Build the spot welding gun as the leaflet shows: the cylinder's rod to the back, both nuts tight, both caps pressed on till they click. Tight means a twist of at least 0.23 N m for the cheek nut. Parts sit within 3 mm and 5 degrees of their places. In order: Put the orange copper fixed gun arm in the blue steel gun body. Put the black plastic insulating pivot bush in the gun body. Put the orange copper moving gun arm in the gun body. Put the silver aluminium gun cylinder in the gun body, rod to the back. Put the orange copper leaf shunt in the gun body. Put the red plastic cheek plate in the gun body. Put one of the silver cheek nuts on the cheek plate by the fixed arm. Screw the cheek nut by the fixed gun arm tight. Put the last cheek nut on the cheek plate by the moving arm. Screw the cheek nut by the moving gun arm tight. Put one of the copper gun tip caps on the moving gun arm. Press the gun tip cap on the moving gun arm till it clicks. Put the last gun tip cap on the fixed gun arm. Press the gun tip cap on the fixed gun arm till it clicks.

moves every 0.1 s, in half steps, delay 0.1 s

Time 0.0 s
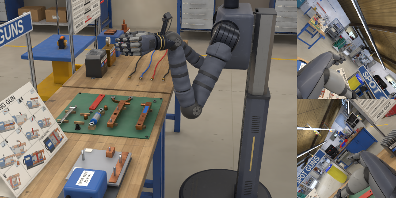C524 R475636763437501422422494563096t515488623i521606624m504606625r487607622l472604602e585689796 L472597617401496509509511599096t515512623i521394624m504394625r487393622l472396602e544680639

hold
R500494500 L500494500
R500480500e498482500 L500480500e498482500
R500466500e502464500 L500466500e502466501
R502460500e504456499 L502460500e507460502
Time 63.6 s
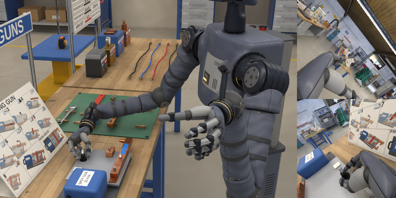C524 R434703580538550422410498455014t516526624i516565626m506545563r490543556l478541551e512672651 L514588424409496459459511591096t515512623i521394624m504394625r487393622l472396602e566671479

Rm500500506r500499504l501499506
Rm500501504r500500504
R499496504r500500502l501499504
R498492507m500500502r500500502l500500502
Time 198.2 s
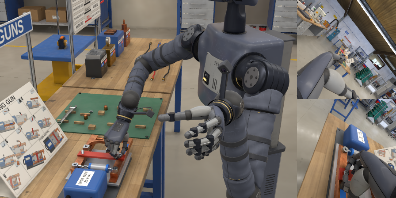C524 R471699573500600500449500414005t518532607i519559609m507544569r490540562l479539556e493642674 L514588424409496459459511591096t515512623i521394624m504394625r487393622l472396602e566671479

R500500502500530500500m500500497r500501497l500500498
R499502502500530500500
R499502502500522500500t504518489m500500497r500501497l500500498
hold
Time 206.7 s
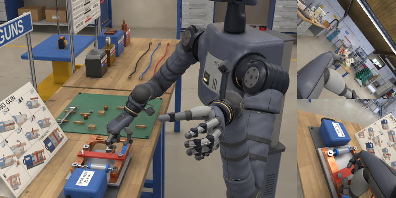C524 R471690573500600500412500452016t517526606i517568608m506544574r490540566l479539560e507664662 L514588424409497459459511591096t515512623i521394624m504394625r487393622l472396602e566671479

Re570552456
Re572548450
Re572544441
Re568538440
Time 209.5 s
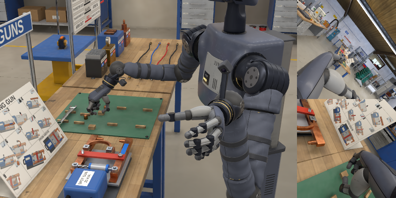C524 R441694654500600499411500454012t517528607i518566607m506544574r490540566l478539560e537656686 L514588424409496459459511591096t515512623i521394624m504394625r487393622l472396602e566671479

R462516598
R462518598502502500500
R464520597
R463522595
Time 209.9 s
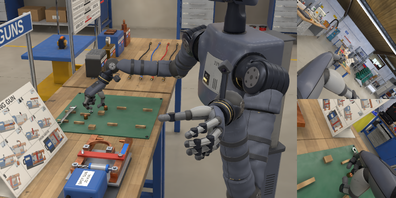C524 R433697675500600500411500455012t517528607i518566607m506544574r490540566l478539560e533652689 L514588424409496459459511591096t515512623i521394624m504394625r487393622l472396602e566671479

R466524590500502502500
R469522577
R479516557
R488508536
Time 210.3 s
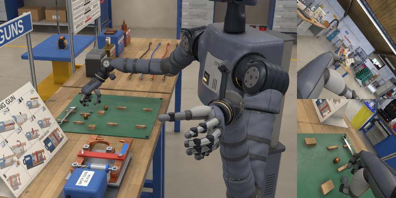C524 R425703695500600499410499456012t517528607i518566607m506544574r490540566l478539560e522649688 L514588425409497459459511591096t515512623i521394624m504394625r487393622l472396602e566671479

R495504515
hold
R500500500
hold
R500502500
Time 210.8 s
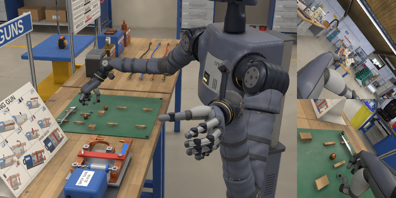C524 R425703697499600500410499456012t517528607i518566607m506544574r490540566l478539560e520649688 L514588424409496459459511591096t515512623i521394624m504394625r487393622l472396602e566671479

R500508500
R500514500500500498500
R500522500
R500528500
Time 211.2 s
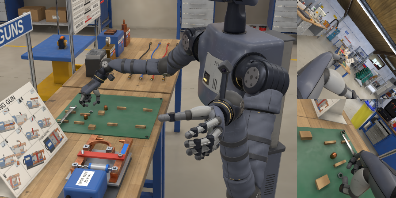C524 R425705697500600500410500456012t517528607i518566607m506544574r490540566l478539560e520649687 L514588424409496459459511591096t515512623i521394624m504394625r487393622l472396602e566671479

R502532500
R502530500502500500500
R500526500
R500520500
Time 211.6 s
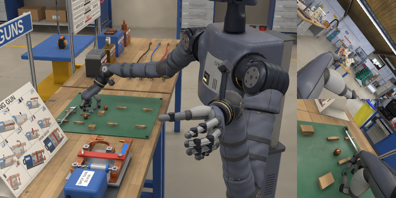C524 R425712697501600500410501456012t517528607i518566607m506544574r490540566l478539560e518651685 L514588424409496459459511591096t515512623i521394624m504394625r487393622l472396602e566671479

R500512500
R500508500
hold
hold
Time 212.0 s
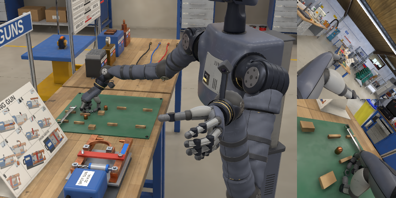C524 R425714697500600500410500456012t517528607i518566607m506544574r490540566l478539560e517652684 L514588424409496459459511591096t515512623i521394624m504394625r487393622l472396602e566671479

Rt500505500i500496501
hold
Ri500496501
Ri500495500
Rt500498499i500499499
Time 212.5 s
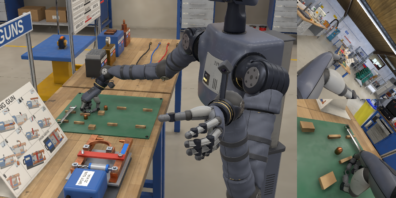C524 R425714697500600500410500456006t517532607i518562608m506544574r490540566l478539560e518652684 L514588424409496459459511591096t515512623i521394624m504394625r487393622l472396602e566671479

Rt500500498i500497498m500500498r500500499l501500499
Rt501504497i501496497m500500497r500500497l501500497
Rm500500497
Rt501505499i501495499m500500497r500500497
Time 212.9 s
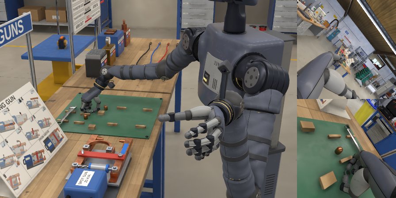C524 R425714697500600500410500456006t518531605i518561607m506544573r490540565l479539559e518652684 L514588424409497459459511591096t515512623i521394624m504394625r487393622l472396602e566671479

Rt500505499m500500497r500500497l501500498
Rm500500497l501500498
Ri501494498m500500497r500500497l500500498
Rt500506498m500500497r500500497l500500498
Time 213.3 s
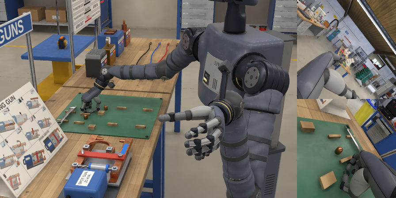C524 R425714697500600500410500456005t518532606i518561607m506544569r490540561l479539555e518652684 L514588424409496459459511591096t515512623i521394624m504394625r487393622l472396602e566671479

R500500500
R500496500m500500497r500501498l500501498
R500490500
R500482500
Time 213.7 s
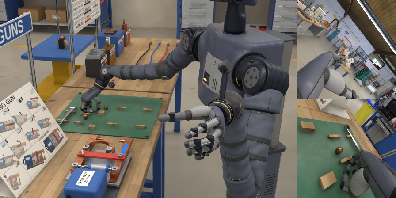C524 R425714697501600500410501456005t518533606i518561608m506544565r491540558l479540553e518652684 L514588424409496459459511591096t515512623i521394624m504394625r487393622l472396602e566671479

R500472502i501493497m500501498r499501499l500501499
R500466500
R500464500
R500468500r500501499l500501499
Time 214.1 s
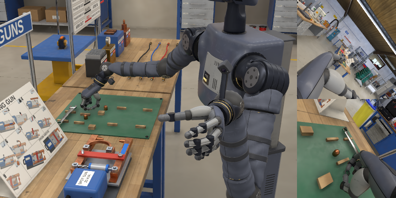C524 R425709697500600500410501456005t518532606i518560608m506545563r490541557l478541552e519650686 L514588424409496459459511591096t515512623i521394624m504394625r487393622l472396602e566671479

R500476500
R500486500
R500494500r500502499
R500498500
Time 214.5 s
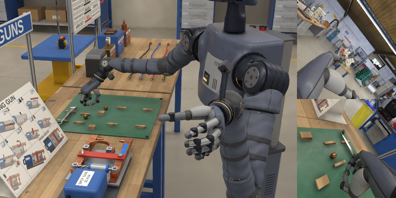C524 R425703697500600500410501456005t518532606i518560608m506545563r490542556l478542551e520648688 L514588424409496459459511591096t515512623i521394624m504394625r487393622l472396602e566671479

hold
hold
R503496485500498500500
R504490466500496500500
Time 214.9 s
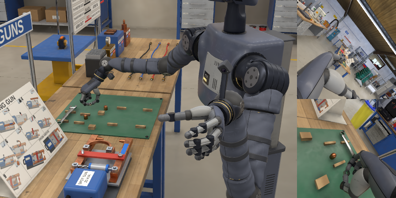C524 R425703697500600500410501455005t518532606i518560608m506545563r490543556l478542551e520648688 L514588424409496459459511591096t515512623i521394624m504394625r487393622l472396602e566671479

R506484439500494500500
R507478416500492500500
R510476403500490500500
R510474397498490500500
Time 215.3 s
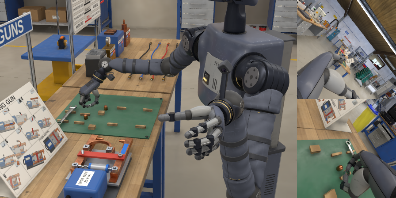C524 R426699679500600501413501450005t518532606i518560608m506545563r490543556l478542551e524650688 L514588424409496459459511591096t515512623i521394624m504394625r487393622l472396602e566671479

R509478393498490499500
R509480393500490498500
R509482393500490500500
R509486393498490500500
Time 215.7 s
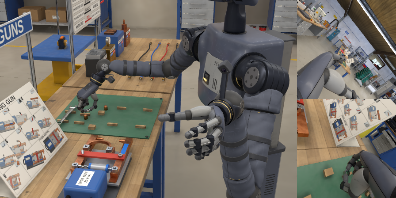C524 R428695659501600501417501445005t518532606i518560608m506545563r490543556l478542551e524652687 L514588424409496459459511591096t515512623i521394624m504394625r487393622l472396602e566671479

R509490391498490500500
R509494391500490500500
R509496393500490500500
R509498393498490500500e475528457
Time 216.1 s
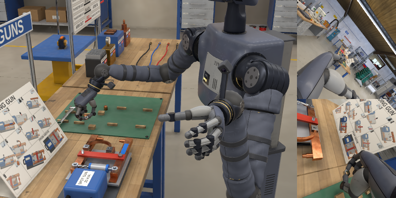C524 R429693635500600501421501439005t518532606i518560608m506545563r490543556l478542551e520655682 L514588424409496459459511591096t515512623i521394624m504394625r487393622l472396602e566671479

R511498390498490500500e474530451
R511498390498490500500e471528447
R509500391500490500500
R509500391500490500500
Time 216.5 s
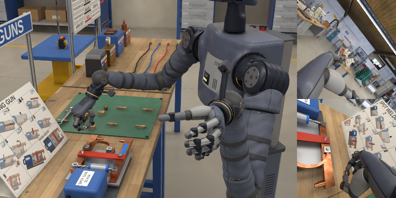C524 R431693612500600500426500433005t518532606i518560608m506545563r490543556l478542551e514661672 L514588424409497459459511591096t515512623i521394624m504394625r487393622l472396602e566671479

R509502391498490500500
R510504395498490500500
R509506407500492500500t499505498i501493496
R507508426500492502500
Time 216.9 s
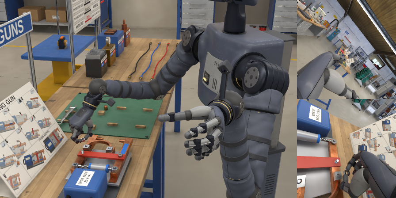C524 R433693588500600500431500427005t518532606i518560608m506545563r490543556l478542551e507666658 L514588424409497459459511591096t515512623i521394624m504394625r487393622l472396602e566671479

R505510453
R505508476
R501504494
hold
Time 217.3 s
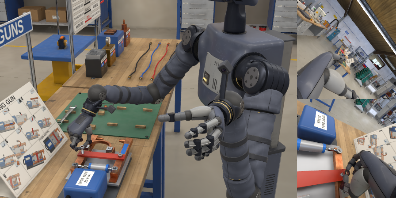C524 R434695579500600500433500426006t518532606i518560608m506545563r490543556l478542551e505668651 L514588424409496459459511591096t515512623i521394624m504394625r487393622l472396602e566671479

R500500500
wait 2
R500502500
R500504500
R502506501
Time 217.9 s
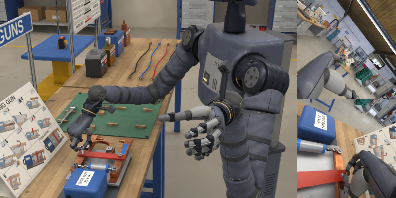C524 R434695579500600500433500426006t518532606i518560608m506545563r490543556l478542551e505668651 L514588424409496459459511591096t515512623i521394624m504394625r487393622l472396602e566671479

R502508501
R500508500
R500510500
R500510500
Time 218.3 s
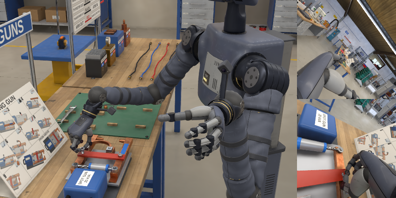C524 R434697579500600500433500426006t518532606i518560608m506545563r490543556l478542551e505668651 L514588424409496459459511591096t515512623i521394624m504394625r487393622l472396602e566671479

R500508500
R500506500
hold
hold
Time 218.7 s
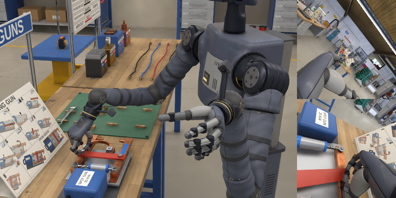C524 R434699579500600500433500426006t517532607i518560608m506545563r490543556l478542551e506668651 L514588424409496459459511591096t515512623i521394624m504394625r487393622l472396602e566671479

R502504501500542498500t500506497i501492495e524524474
R502504501500586498500t501507497i502492495
R502502501502604500500
R502502501502606500500i502491496
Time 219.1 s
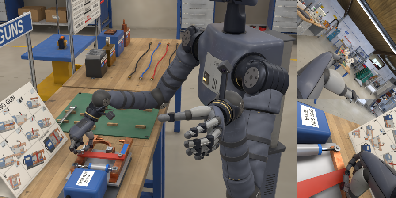C524 R434699580500600499409500458006t518532606i518560607m506545563r490543556l478542551e512675641 L514588424409496459459511591096t515512623i521394624m504394625r487393622l472396602e566671479

R504502501502606500500e508514422
R504502501502606500500e469490448
R504502501502608500500e459482442
R504500499502600500500
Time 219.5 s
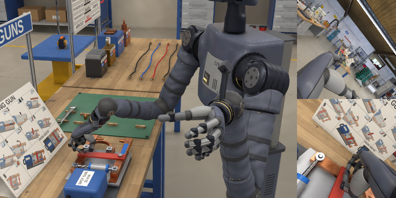C524 R434699580501600500403501525006t518532606i519560607m506545563r490543556l478542551e511676630 L514588424409497459459511591096t515512623i521394624m504394625r487393622l472396602e566671479

R504500499502562500500
hold
R502500500500504500500
hold
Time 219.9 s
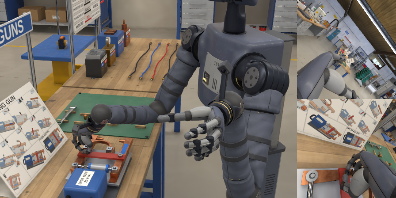C524 R435699580500600500425500566005t518532606i519560608m506545563r490543556l478542551e508674619 L514588424409497459459510591096t515512623i521394624m504394625r487393622l472396602e566671479

hold
Rt500505498i501493496
Rt500502499i500498499
Rt500499500i500501500
